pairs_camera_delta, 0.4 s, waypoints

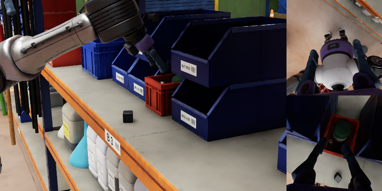R 44 -96 1303, 53 61 59, 48 37 -80, 46. L -441 -253 1285, 3 96 27, 93 8 -37, 100. Camera 405, -2 -96 -27

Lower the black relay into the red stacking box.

R: position x=-46 y=+27 z=-45 rotation rx=-6.3 ry=+7.7 rz=+21.4 grip=+12 | L: position x=+0 y=+0 z=+0
